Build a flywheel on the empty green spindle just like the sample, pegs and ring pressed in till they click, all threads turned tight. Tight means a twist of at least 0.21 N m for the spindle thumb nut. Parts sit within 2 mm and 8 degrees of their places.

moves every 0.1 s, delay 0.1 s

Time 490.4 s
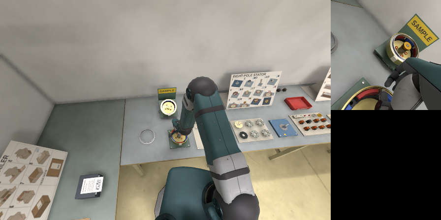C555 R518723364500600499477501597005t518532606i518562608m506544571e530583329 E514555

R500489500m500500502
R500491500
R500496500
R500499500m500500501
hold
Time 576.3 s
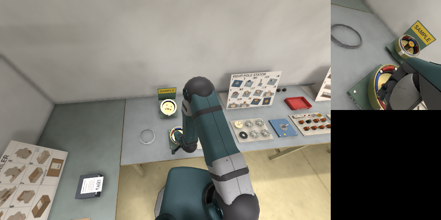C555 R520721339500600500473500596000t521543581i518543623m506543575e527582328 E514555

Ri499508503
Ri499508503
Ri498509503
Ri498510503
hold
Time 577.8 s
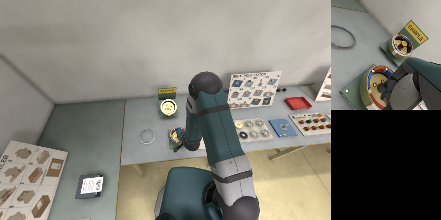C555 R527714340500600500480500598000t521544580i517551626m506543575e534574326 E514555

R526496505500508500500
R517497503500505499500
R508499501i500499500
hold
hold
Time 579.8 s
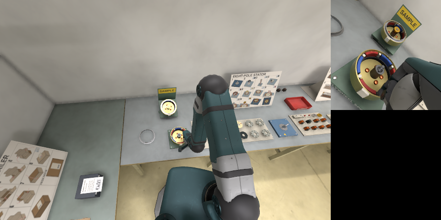C555 R534721341500600500487500599000t521544580i518545624m506543575e539582330 E514555

R501505499
Ri499506502
hold
hold
R500500499i499506502
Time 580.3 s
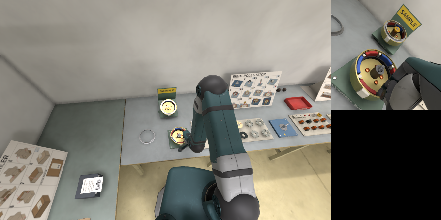C555 R534721341500600501488499599000t521544580i517546624m506543575e539582330 E514555

R500495500i499507502
R501491501
R501487502
R500484502i500499500
R500484501i500498499
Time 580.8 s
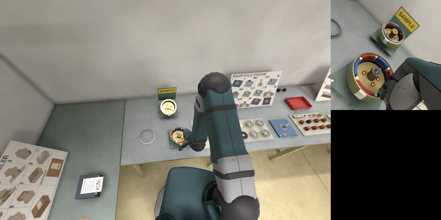C555 R534716341500600500487500599000t521544580i517550625m506543575e540576327 E514555

R500489501
R500495501
hold
hold
Ri500498500
Rt500500508i499506502m500500504
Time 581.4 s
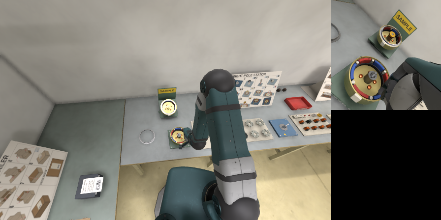C555 R534713342500600500487500599000t521544580i517548624m506543575e540573326 E514555

Rt498492529i499526505m499502520
Rt496467542i501541503m498522541
Rt495449534i502547498m498555544
Rt496454516i504533496m499553530
Rt498471501i502522495m500537509
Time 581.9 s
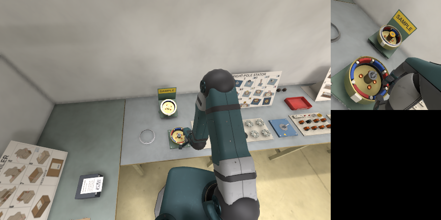C555 R534713342500600500487500599061t516507625i518590628m504577622e540573326 E514555

Rt499488498i503511497m500519500
hold
hold
R486498503500496500500t500507501i501497500m500495500
R470495506500491500500t500516501i500489500m500488500
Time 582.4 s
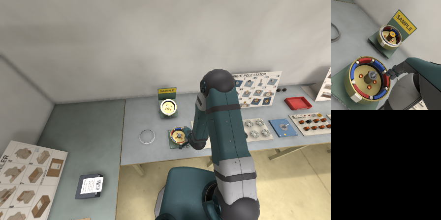C555 R534713342500600500487500599096t515488623i521603625m504606625e538573325 E514555

R458495508500488500500t500515501i500490500m500488500
R452496509501487500500t500507500i500493499m500489500
R450499510501487501500t500504500m500495500
R448502510500488501500i500501500m501500500
R448504509500489501500t500509500i500496500m500499500
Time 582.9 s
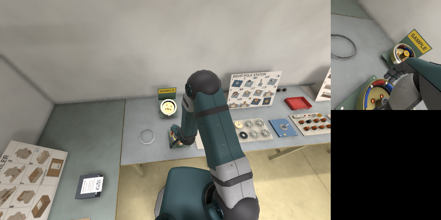C555 R511712347500600501466499594072t515504624i521591626m504590625e523571320 E514555

R448505509501489501500t500501500i500497500m500498500
R448506509501489501500t500506500i500496500m500496500
R449508509500490500500t500496500i500499500m500498500
R450511509500491501500t500497500
R451513509501492501500
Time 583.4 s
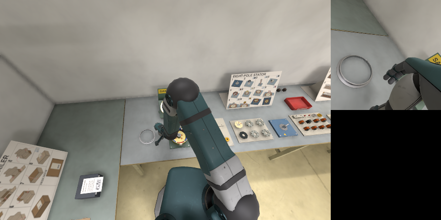C555 R485715352500600501448499586065t515508625i521588626m504588625e509577317 E514555

R454517508501493501500
R459521506500494501500
R472523503500496501500
R486522502
R496514500
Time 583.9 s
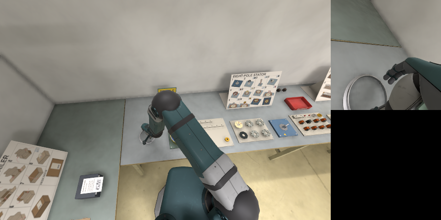C555 R465726356499600501440499580067t515506625i521588626m504588625e500589316 E514555

R499506499
hold
R500500500
hold
hold
hold
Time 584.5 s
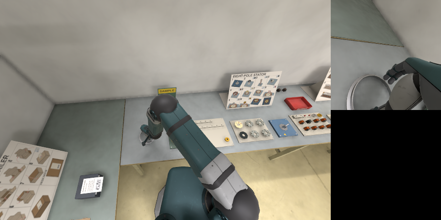C555 R464728356498600501440498580067t515506625i521588626m504588625e499591317 E514555

R501510500
R502520500
R501520500
R500513500t500493500i500506500m500506500
R501507499t500490500i500510500m500510500
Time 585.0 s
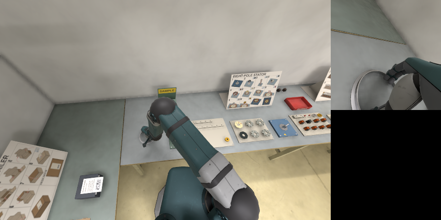C555 R465735356499600501440498580070t515505625i521589626m504589625e498598318 E514555

hold
Rt500490499m500508500
Rt500487498i500505499m500509500
Rt500486498i500506499m500510500
Rt500484497m499511499
Rt500482497i500507498m499512499
Rt500480496i500507498m499513499
Rt500478495i500508498m499514499
Rt500477494i500509498m499515498
Rt500475493m499516498
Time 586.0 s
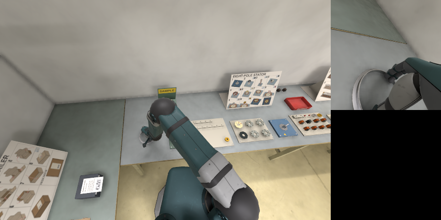C555 R465735356499600501440499580073t515505626i521594626m504592626e498598318 E514555

Rt500473493i500510498m499517498
Rt500472492i500511497m499518497
Rt500470491i500512497m499519497
R501501500t500469491m499520497
R502490499t500467490i500513497m499522497
R505477499t501467490i500514497m499523497
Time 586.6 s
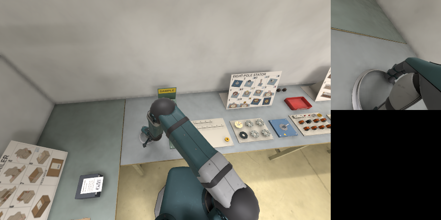C555 R465734356499600501440498580075t514503626i521593626m504593625e499596318 E514555

R515465499500502500500i501516496m499523497
R527461498500504500500t503469490i501517496m499524497
R536463497500506500500t503470490i501517495m499524496
R543467496500508500500i501518495m499525496
R548472496500509500500t503470490m499525495
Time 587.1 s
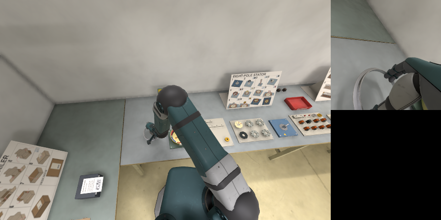C555 R480716354499600502447497585075t515506626i521596626m504595625e508577316 E514555

R551477496500510500500t504470491i501517494
R553482496499511499500t504470492m498524495
R555486496499511499500t504472493
R556492496500512499500t504473493
R556498496500513500500t503474494i500515496m498523495
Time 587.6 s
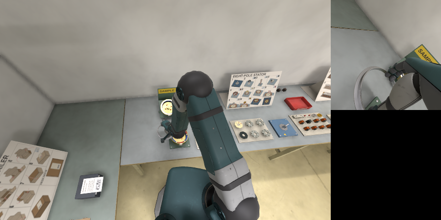C555 R506707352499600502464498593074t518509625i521599624m505598625e524567318 E514555

R553508496500513500500t504474494
R546516497500511499500
R530520498500507499500i501511497
R514519500t503472495i501509497m498519496
R504513500t503472495i501508497
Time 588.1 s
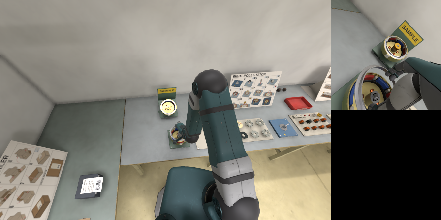C555 R524714350499600502480498598074t520512625i521602625m504601625e534574325 E514555

Ri501507497m497518496
R501501500i501507498
Rt502472495i501506498m497517496
Rt501473495i501505499m497517497
Rt500473495m497517497
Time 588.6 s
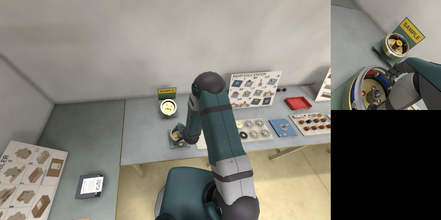C555 R525716351500600502480498598074t519511624i521601625m504600625e534576326 E514555

Rt499474495i501504499m497517497
R501502499m497517497
R502505498500501500500i501504499
R502506498t500475496m497517497
R502505499i501504499
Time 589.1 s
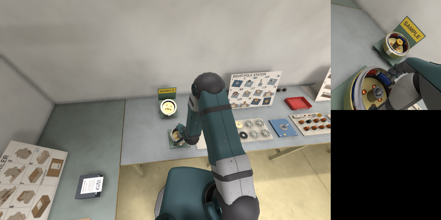C555 R526718350500600502480498598074t517509624i521599625m504598625e534578327 E514555

R501504499
R501503499m498517497
R501502499i501503499
R500502499
R500501498
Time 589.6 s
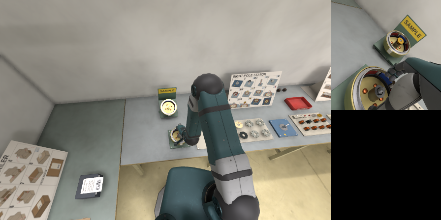C555 R526719350500600503480497598075t518509624i522599625m504598625e534579328 E514555

R501501497i500502499
hold
R502502498
R502502499i500501500
Ri499501500m497517497
R501502499i499500500
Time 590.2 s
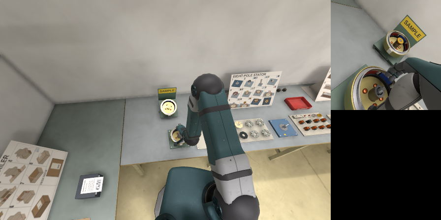C555 R526719350500600503480497598075t518509624i521599625m505598625e534579328 E514555

hold
R501503499
Ri500499501
R501504498
Ri500499501m496517497
Ri500499500
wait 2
R501506498
R501509498
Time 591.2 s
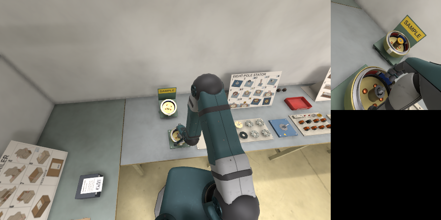C555 R526719350500600503480497598074t518508624i521598626m504597625e534579328 E514555

R501512498m496518497
R501514498
hold
hold
R502509497m496520497
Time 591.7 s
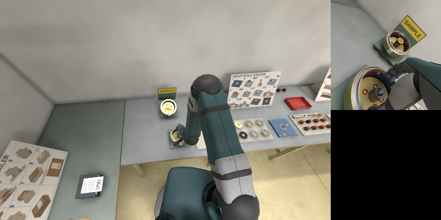C555 R526719351500600503480497598074t518508624i521598625m504596625e534580329 E514555

R502505497
R502501497
R502498497m496521497
R502497497
hold
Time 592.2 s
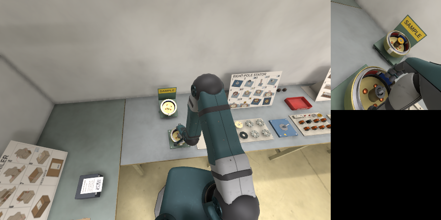C555 R526719350500600503480498598074t518509624i521598625m504598625e534579327 E514555

hold
hold
R502499498
R502501498t498487498i500495500m499506499
Rt497492500m500498500
Rt497493500m500496500
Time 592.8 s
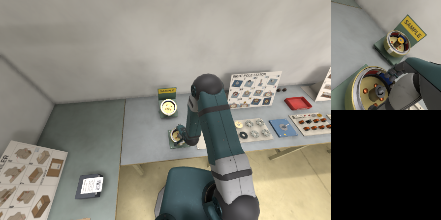C555 R526719350500600503480497598071t518510624i521594626m504598625e534579328 E514555

R501501499t497494500i500497500
Rt497494500m500495500
Ri500501500m500500499
R500498498t497493500i500499500m500496500
R500487498t497492500
R500474498t497491499
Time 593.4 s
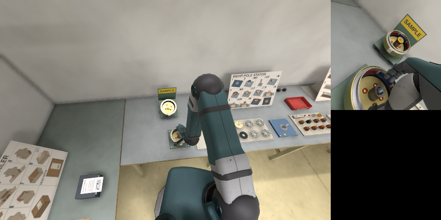C555 R526719350500600502481498598068t516509625i521591626m504592625e534577327 E514555

R500468498t498492499m500499500
R500472500t500499500
R500483501t501502500
Rt501503500
R500499500
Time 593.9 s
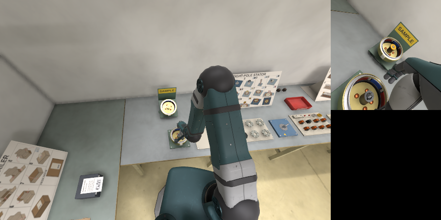C555 R526706350500600502480498598073t515502624i521590626m504590625e536566320 E514555

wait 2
Ri500501500
Rt500496500i501505500m500503500
Rt500491500i502510500m501508500
Rt500487499i502512499m502513500
Rt500488499i502507500m502513500
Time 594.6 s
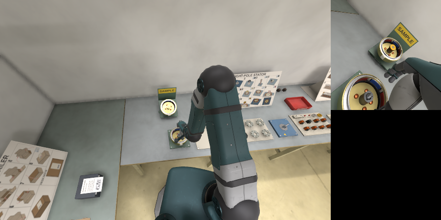C555 R526706350500600502480498598089t515495624i523600625m505598626e536566320 E514555

Ri501505499
hold
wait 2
Ri500501500
R507501501500502500500t500516502i500487501m500490500
R522504503500507500500t500517502i500486501m500488500
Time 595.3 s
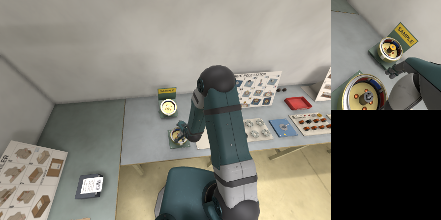C555 R526706350500600502481498598096t515488623i524606624m506606625e536566321 E514555

R538506505500511500500t500515501i500488500m500489500
R549508506500514500500t500510500i500491500m500488500
R554509504500515500500t500510500i500489500m500488500
R556509501500516500500t500511500i500488500m500488500
R558509498501516499500t500509500i500490500m500488500
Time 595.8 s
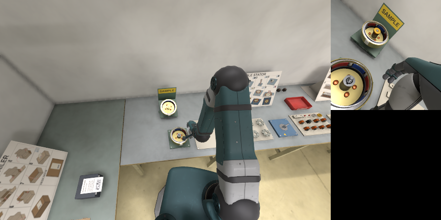C555 R548710352500600502503498600059t515510625i523584626m506586626e553570324 E514555

R558509495501515499500t501507499i500498500m500496499
R557509493500515499500t500500499i500497500m500497500
R557509492500516500500t500505499i500495499m500496499
R558509491500516500500t501518497i499488498m500489498
R558509493500515499500t500504500i500498500m500498500
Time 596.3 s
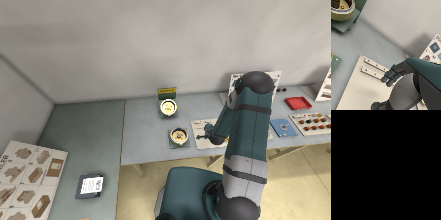C555 R576715349500600503531497595041t515519624i523574625m506576625e574575323 E514555

R558509495500514499500t500496501i501503501
R558509496500513499500i501506501
R557510497500513499500
R555511497500512499500
R547514497500510499500
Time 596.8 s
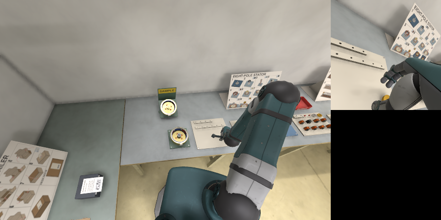C555 R605720348501600503554497584042t515519625i524575625m506575625e592581317 E514555

R531520497500506499500t500499500
R516520498500503499500
R507512499
hold
hold
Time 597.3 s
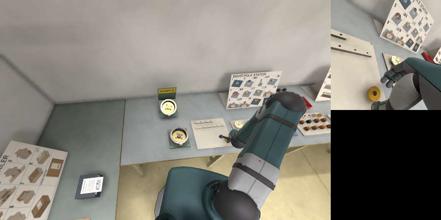C555 R616728347502600502560497580042t515518625i524576625m506575625e598588316 E514555

hold
hold
R497506503
R495512505500499500500
R496515505
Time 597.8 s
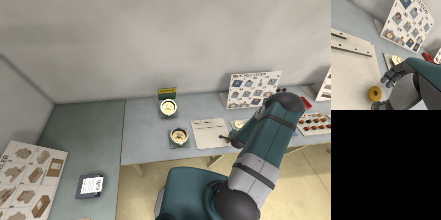C555 R616730348502600503559497580043t515518625i524576625m506575625e598590318 E514555

R498513502500499500500t500506500i500495500m500495500
R499508500
Ri500495500m500495500
Rt500505500i500495500m500495500
Rt500505500i500495500m500495500
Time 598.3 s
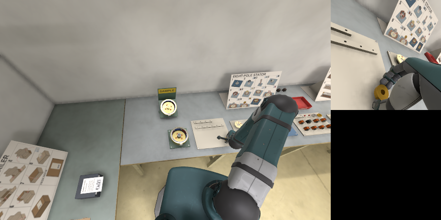C555 R615733349502600502559497581032t515522625i524570625m506570625e598594319 E514555

Rt500505500i500495500m500495500
Rt500506500i500495500m500495500
Rt500501500i500499500m500495500
Rt500506498i499498499m500499499
Rt501510498i499497499m500498499
Rt501514497i499495499m500497498
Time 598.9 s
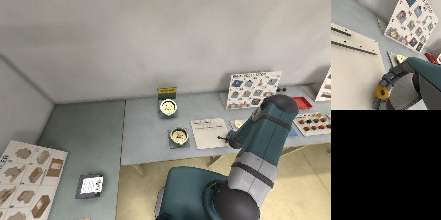C555 R615733349502600502559497581026t515524625i524566625m506565625e598594319 E514555

hold
Ri499494498m500495498
hold
hold
R498487501
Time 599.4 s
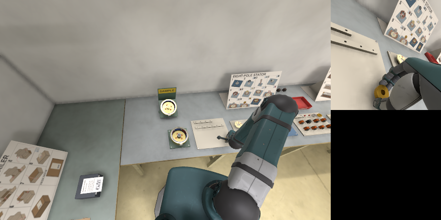C555 R615733349502600502559497581025t515525625i524565625m506565625e598594319 E514555

R492475501500498500500
R476472501500495500500
R460477501500492500500
R452481502500489500500
R449484503500488500500
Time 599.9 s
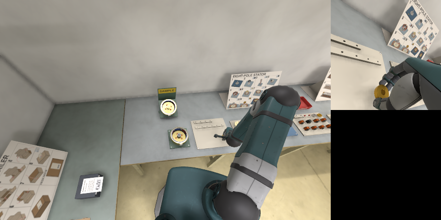C555 R601721349502600503550497587025t515525625i524565625m506565625e588582320 E514555

R448486504500487500500
R447487505500487500500
R446488507500487501500
R446489509500486501500
R446489509500485500500
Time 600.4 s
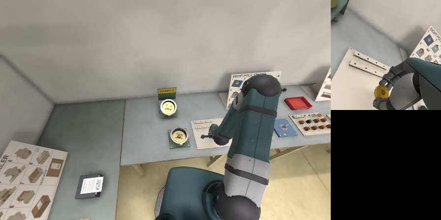C555 R574715352501600503527497596025t515525625i524565625m506565625e570575324 E514555

R446490509500485500500
R445490507500486501500
R445490505500486501500
R445491501500485501500
R445493498500485501500
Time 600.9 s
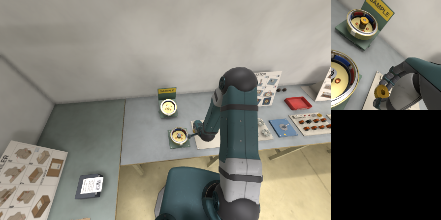C555 R547710354501600503501497600025t515525625i524565625m506565625e550570324 E514555

R445494496500485501500
R448496494500486501500
R462504495500490501500
R478511497500495501500
R490510499500498501500
